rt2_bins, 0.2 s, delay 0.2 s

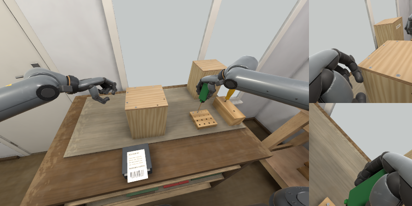R 570 -335 194, 2 1 -100, 96 29 2, 34, tips 4 20 122, 25 68 124, 6 74 124, -15 76 121. L 539 125 253, -2 -46 -89, -82 52 -25, 8, tips 17 -30 107, 25 -64 109, 6 -44 75, -13 -40 66. Base. Head -8 43. Camera 132 -11 575, 73 -10 -68, -14 -99 0

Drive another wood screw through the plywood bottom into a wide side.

0 128 129 156 128 128 128 203 128 128 128 128 128 128 128 128 128 128 128 128 128 128 128 128 128 128 234 128 128 128 128 128 128 128 128 128 128 128 128 128 128 128 128 128
